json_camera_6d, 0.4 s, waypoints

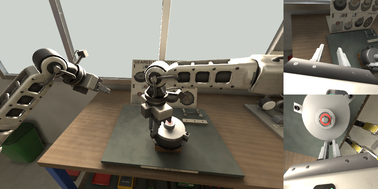R 43 125 409, 0 87 50, 46 45 -77, 14. L -169 -21 480, 34 29 89, 88 24 -41, 44. Base. Camera 440, 0 -86 -51
{"right": {"position": [0.043, 0.125, 0.409], "rotation": [0.889, -0.228, 0.397, 0.458, 0.446, -0.769], "gripper": 0.014}, "left": {"position": [-0.169, -0.021, 0.480], "rotation": [0.338, -0.925, 0.175, 0.878, 0.244, -0.411], "gripper": 0.044}, "base": [0.000, 0.000, 0.000]}

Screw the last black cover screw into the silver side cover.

{"right": {"position": [0.044, 0.125, 0.409], "rotation": [0.265, -0.483, 0.835, 0.964, 0.132, -0.230], "gripper": 0.014}, "left": {"position": [-0.169, -0.021, 0.480], "rotation": [0.338, -0.925, 0.175, 0.878, 0.244, -0.411], "gripper": 0.044}, "base": [0.000, 0.000, 0.000]}
